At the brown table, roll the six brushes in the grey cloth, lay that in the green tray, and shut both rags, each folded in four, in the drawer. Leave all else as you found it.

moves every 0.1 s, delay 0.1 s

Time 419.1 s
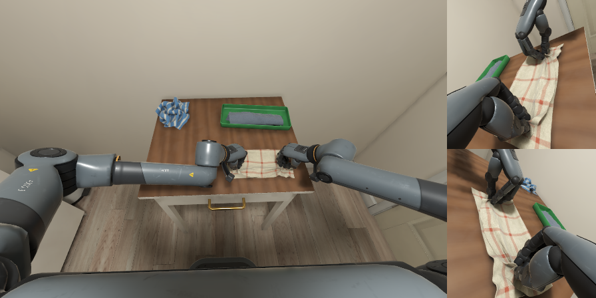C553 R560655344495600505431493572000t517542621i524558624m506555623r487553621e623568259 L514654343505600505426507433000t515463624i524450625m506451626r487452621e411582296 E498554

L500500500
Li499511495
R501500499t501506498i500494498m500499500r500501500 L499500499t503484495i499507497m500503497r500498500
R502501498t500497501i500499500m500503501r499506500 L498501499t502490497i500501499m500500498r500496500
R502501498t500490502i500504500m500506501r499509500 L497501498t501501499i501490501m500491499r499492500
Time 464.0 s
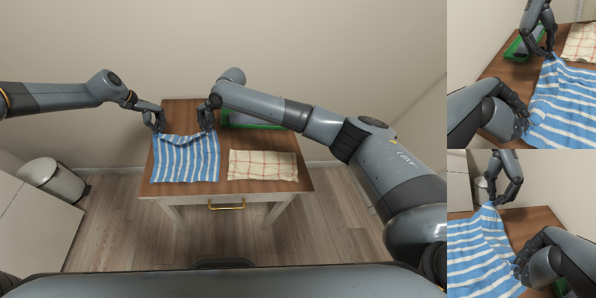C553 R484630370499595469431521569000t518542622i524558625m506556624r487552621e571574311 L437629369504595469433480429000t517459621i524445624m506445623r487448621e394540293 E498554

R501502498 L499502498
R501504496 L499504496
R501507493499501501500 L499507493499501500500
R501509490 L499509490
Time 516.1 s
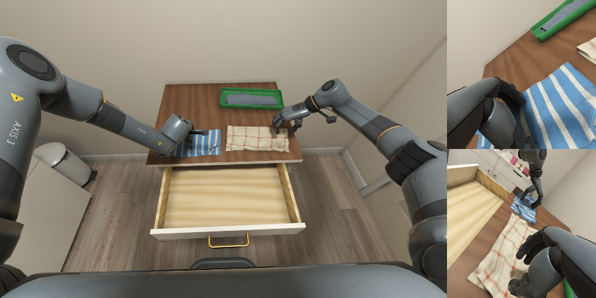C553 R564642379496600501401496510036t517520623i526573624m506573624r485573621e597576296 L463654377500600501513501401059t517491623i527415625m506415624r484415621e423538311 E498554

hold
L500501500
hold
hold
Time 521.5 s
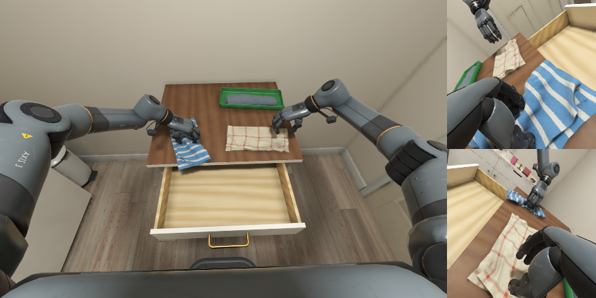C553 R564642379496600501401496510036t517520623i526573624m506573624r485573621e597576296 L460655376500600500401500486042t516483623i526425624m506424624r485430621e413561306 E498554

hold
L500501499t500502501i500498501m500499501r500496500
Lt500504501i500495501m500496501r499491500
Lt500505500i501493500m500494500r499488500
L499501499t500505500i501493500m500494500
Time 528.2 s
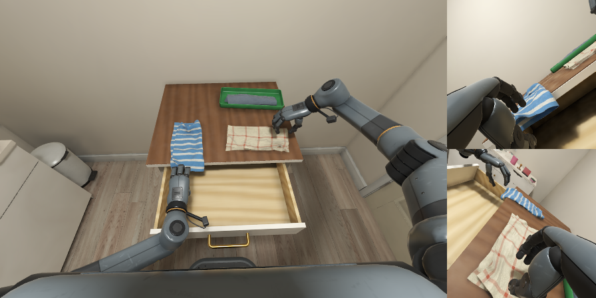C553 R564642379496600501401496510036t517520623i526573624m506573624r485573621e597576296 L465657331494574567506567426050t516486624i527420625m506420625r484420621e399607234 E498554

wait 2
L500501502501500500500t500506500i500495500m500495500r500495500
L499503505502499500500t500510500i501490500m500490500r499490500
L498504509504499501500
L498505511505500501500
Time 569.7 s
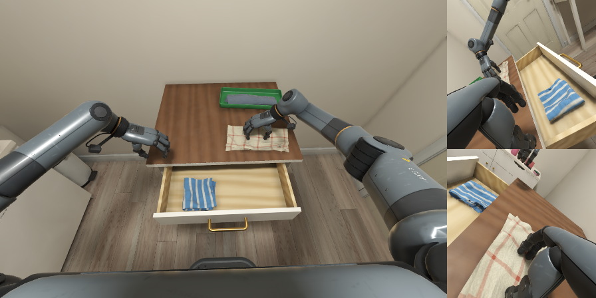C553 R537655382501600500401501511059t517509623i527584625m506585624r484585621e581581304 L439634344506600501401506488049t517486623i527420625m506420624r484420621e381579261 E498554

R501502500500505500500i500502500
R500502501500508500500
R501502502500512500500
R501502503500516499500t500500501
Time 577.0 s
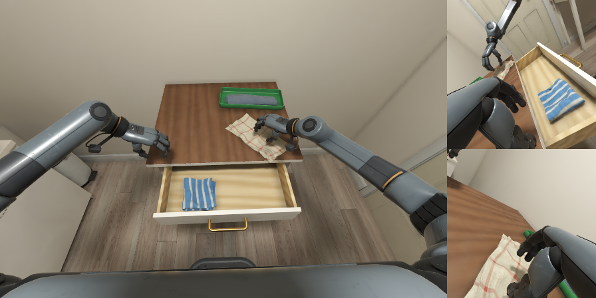C553 R541644375477594524435467568049t516514623i527579625m506580625r484580621e608589274 L439634344506600501401506488049t517486623i527420625m506420624r484420621e381579261 E498554

R502500498503499502500
hold
hold
R500499500
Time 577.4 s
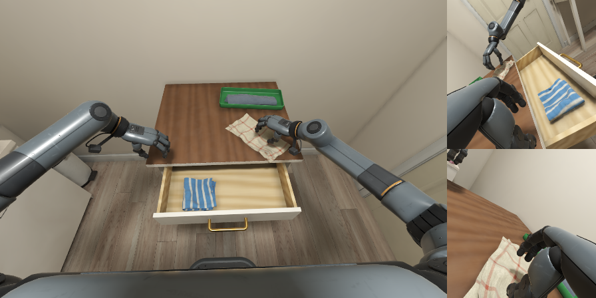C553 R542644374474593527435463566050t517514623i527579625m506580625r484580621e607593270 L439634344506600501401506488049t517486623i527420625m506420624r484420621e381579261 E498554

hold
R501500500500501500500
R502501500500503500500
R504502501500507501500
R506503502500511501500
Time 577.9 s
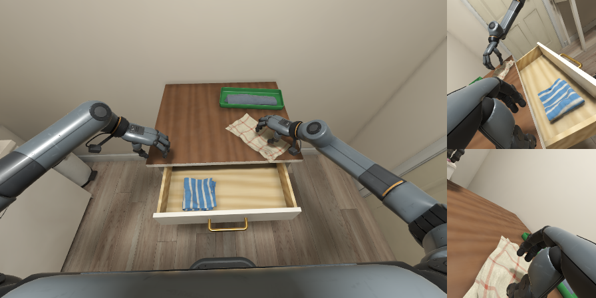C553 R543644375475593528437462568050t517514623i527579625m506580625r484580621e607592269 L439634344506600501401506488049t517486623i527420625m506420624r484420621e381579261 E498554

R507503502501513500500
R507502502501514500500
R505502501501513501500e510479508
R501502501501510502500e497510492
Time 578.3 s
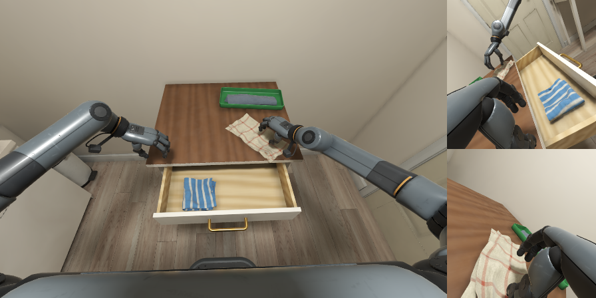C553 R546646376481592533452461579050t517514623i527579625m506580625r484580621e612586271 L439634344506600501401506488049t517486623i527420625m506420624r484420621e381579261 E498554

R504504501500510502500e483540476
R510507501500511500500e477544472
R510510501500508499500e482529481
R505511501e489514492
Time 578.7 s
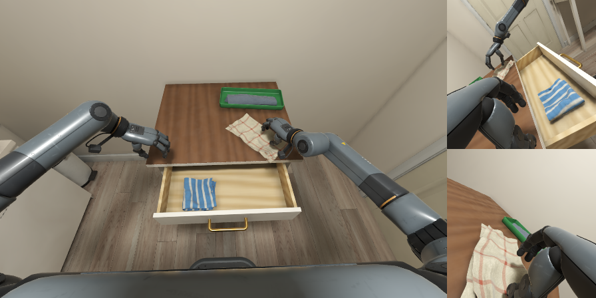C553 R547647376483592537464460584050t517514623i527579625m506580625r484580621e607597263 L439634344506600501401506488049t517486623i527420625m506420624r484420621e381579261 E498554

R501509501e493508497
R500506500e495506497
R500503499
hold
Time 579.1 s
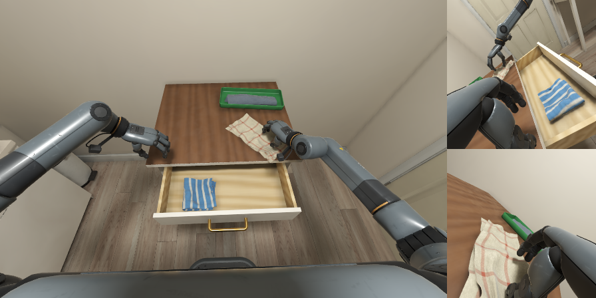C553 R549651377485592537466460585050t517514623i527579625m506580625r484580621e603601261 L439634344506600501401506488049t517486623i527420625m506420624r484420621e381579261 E498554

R500500500
hold
R500500500500499500500
R499499500500497500500e502497502
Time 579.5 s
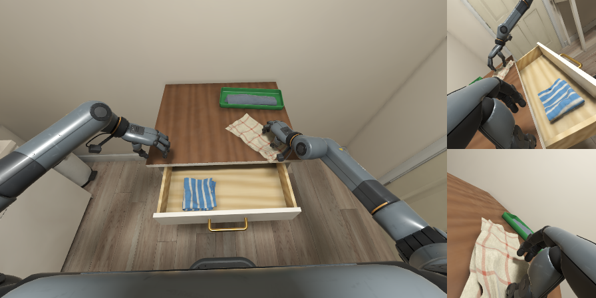C553 R549651377485592537465460585050t517514623i527579625m506580625r484580621e603602261 L439634344506600501401506488049t517486623i527420625m506420624r484420621e381579261 E498554

R498499499500495500500e504495504
R498499499500491500500e507491507
R499499499500488500500
R500498500501486500500
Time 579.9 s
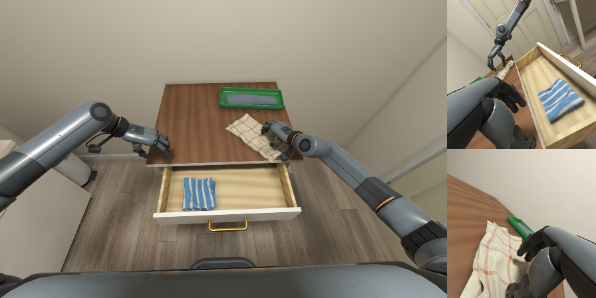C553 R548651376481592535456460581050t517514623i527579625m506580625r484580621e605599263 L439634344506600501401506488049t517486623i527420625m506420624r484420621e381579261 E498554

R498499499501485500500
R497499498500484500500
R498499498500484500500
R498501498501484500500
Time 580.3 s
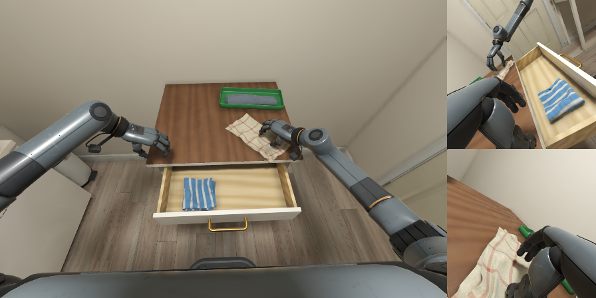C553 R547650376473592530439460568050t517514623i527579625m506580625r484580621e601602264 L439634344506600501401506488049t517486623i527420625m506420624r484420621e381579261 E498554

R498502498500485500500
R498502498500485500500
R498502498500485500500
R498502498500487500500
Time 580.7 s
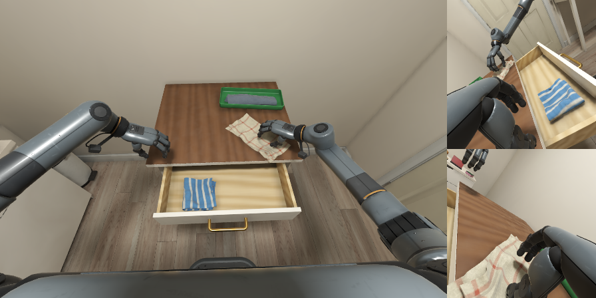C553 R546651374466591523425459552050t517514623i527579625m506580625r484580621e598602269 L439634344506600501401506488049t517486623i527420625m506420624r484420621e381579261 E498554

R498501498500490500500
R499501498500493500500
R500500499500496500500
R500500500500498500500
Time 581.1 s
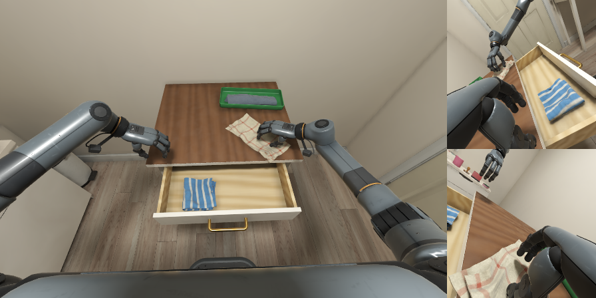C553 R545651373463591519419459541050t517514623i527579625m506580625r484580621e596601274 L439634344506600501401506488049t517486623i527420625m506420624r484420621e381579261 E498554

hold
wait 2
R500500499
R500501499499500499500
hold
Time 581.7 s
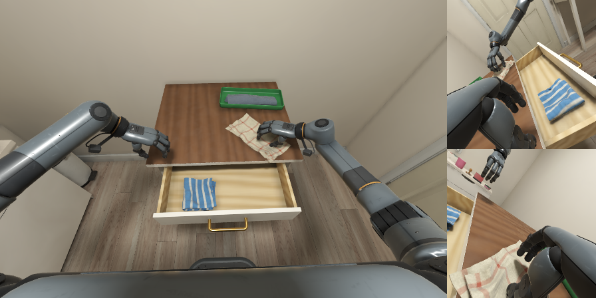C553 R545651373463591518418459540050t517514623i527579625m506580625r484580621e595601274 L439634344506600501401506488049t517486623i527420625m506420624r484420621e381579261 E498554

R500501500
hold
R500502499
R499502498500501500500
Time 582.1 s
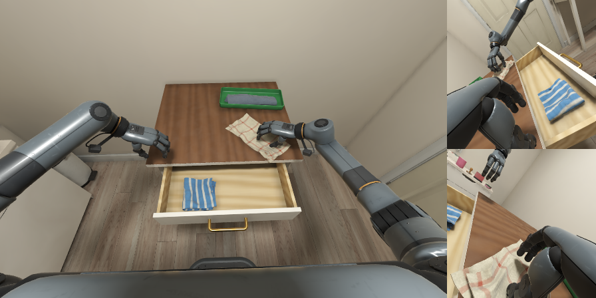C553 R545652373464592517418460540050t517514623i527579625m506580625r484580621e595601275 L439634344506600501401506488049t517486623i527420625m506420624r484420621e381579261 E498554

R497502497500502500500
R494502495500503500500
R490502492500504500500
R487502490500506500500t501498501
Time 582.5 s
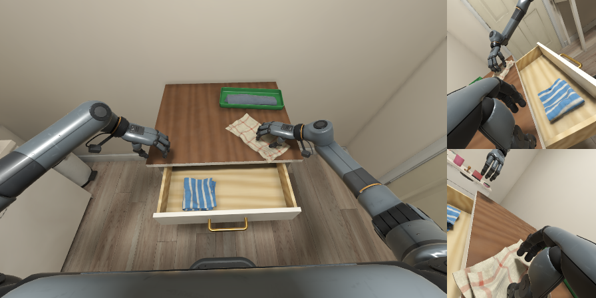C553 R544652373464592518419460542049t516514623i527579625m506580625r484580621e596602273 L439634344506600501401506488049t517486623i527420625m506420624r484420621e381579261 E498554

R485501490500506500500
R485502490500506500500
R484502491500507501500t502498500
R484502491500507501500
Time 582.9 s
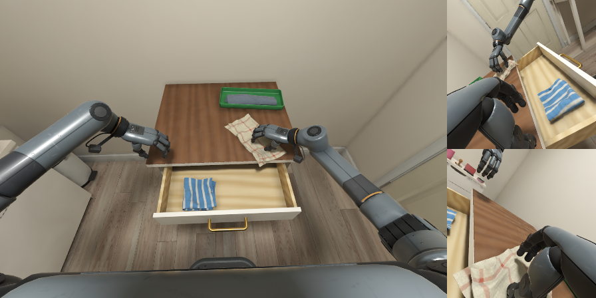C553 R538652368467592522423460549049t516514624i527579625m506580625r484580621e598603267 L439634344506600501401506488049t517486623i527420625m506420624r484420621e381579261 E498554

R483502492500506500500
R482502493500506500500
R482502494500506501500t501498500
R482502495500506501500t501498500
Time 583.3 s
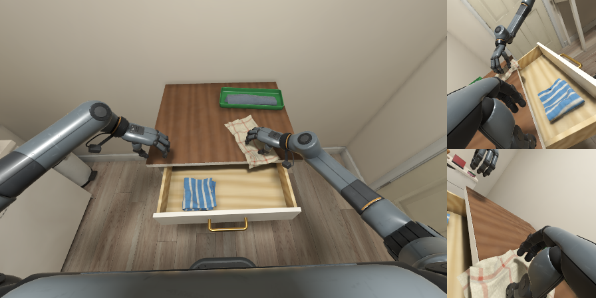C553 R531652365469592525428460557050t517514624i527579625m506580625r484580621e599603264 L439634344506600501401506488049t517486623i527420625m506420624r484420621e381579261 E498554

R482502496500506500500
R483501497500506500500
R484501498500505501500t501498500
R487501499500504501500
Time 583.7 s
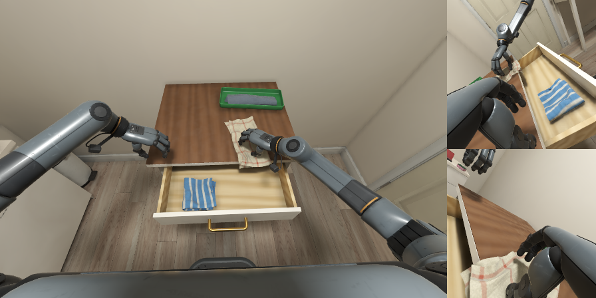C553 R524652364471592527433460563050t517513624i527579625m506580625r484580621e601602265 L439634344506600501401506488049t517486623i527420625m506420624r484420621e381579261 E498554

R492501499500503500500
R495501499
hold
hold
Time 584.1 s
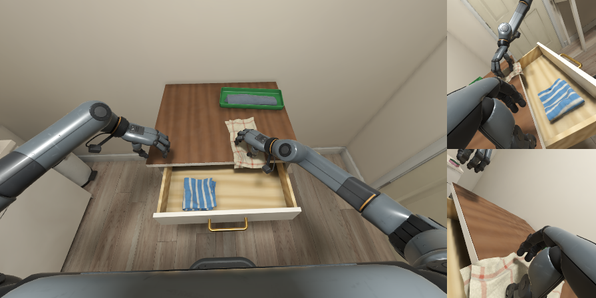C553 R520652364473592529436460566051t517513623i527579625m506580625r484580621e601601267 L439634344506600501401506488049t517486623i527420625m506420624r484420621e381579261 E498554

hold
R499501501
R499501502t501500500
R499501503
R499501503t499500500
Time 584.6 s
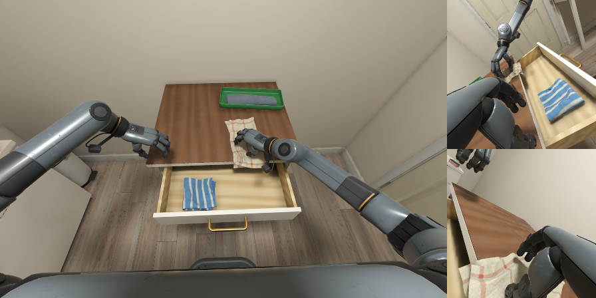C553 R520652364473592529436460566051t518513623i527579625m506580625r484580621e601601267 L439634344506600501401506488049t517486623i527420625m506420624r484420621e381579261 E498554

R500498502t499500500
R500495500t499497500i500503500m500503500r500503500
R500489500500501500500t499495500i501505500m500505500r500505500
R499484499499502499500t500498500i500503500m500502500r500502500
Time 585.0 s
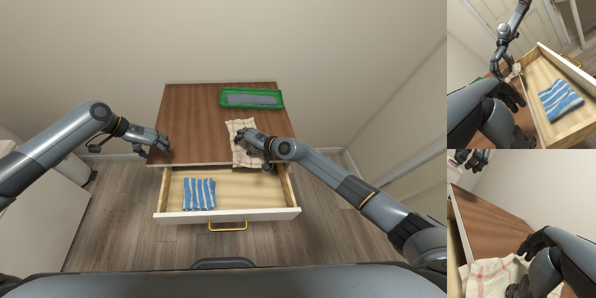C553 R520651364473592528436461566054t517511623i527581625m506582625r484582621e601600268 L439634344506600501401506488049t517486623i527420625m506420624r484420621e381579261 E498554

R500481498497502498500t500494500i501506500m500506500r499506500
R501480498497502498500i501506500
R501487499498502498500r500505500
Rm500502500
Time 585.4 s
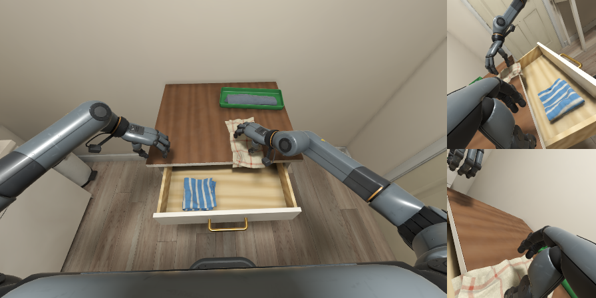C553 R520644364476593527438464569065t517506624i527587625m506588625r484588621e604596269 L439634344506600501401506488049t517486623i527420625m506420624r484420621e381579261 E498554

R500499500
hold
hold
R497498499501499501500
R491494497503498504500
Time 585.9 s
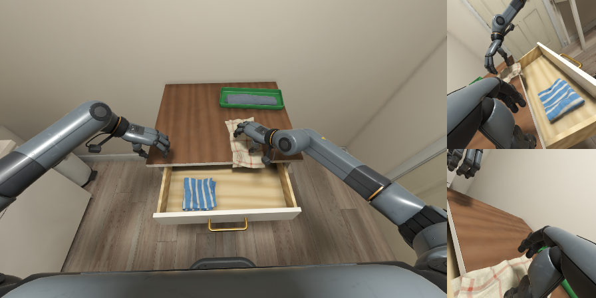C553 R520643364477594526438465570068t517504623i527589625m506589625r484590621e605596270 L439634344506600501401506488049t517486623i527420625m506420624r484420621e381579261 E498554

R483488495506497507500
R477482493509497511500e499504495
R474476492511499514500e499504493
R476471493513502515500e497507490
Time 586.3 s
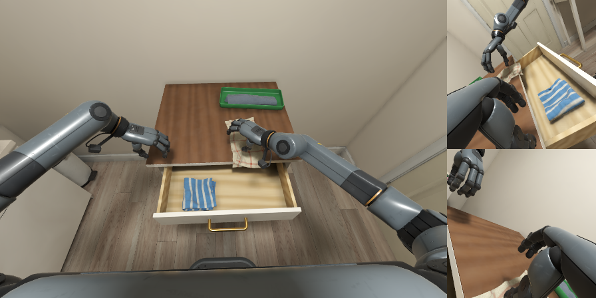C553 R512636362464587534441450563068t517504623i527589625m506589625r484590621e604597268 L439634344506600501401506488049t517486623i527420625m506420624r484420621e381579261 E498554

R482470496513507516500e496509488
R491472498512512515500e496510487
R502479501509518512500e495511486
R513491502504522508500e495511485
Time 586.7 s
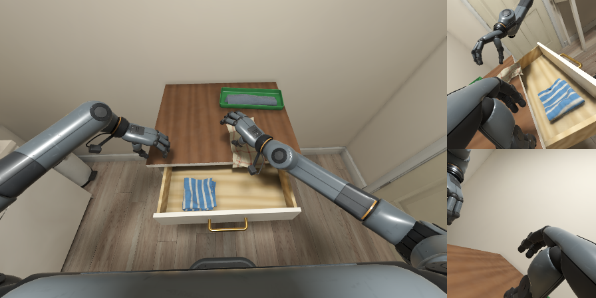C553 R505623361452569554463428558068t517504623i527589625m506590625r484590621e603600263 L439634344506600501401506488049t517486623i527420625m506420624r484420621e381579261 E498554

R521506500497525503500e494511484
R526520497492525499500e494510484
R528532490487523495500e495509485
R526538484483520492500e495507487
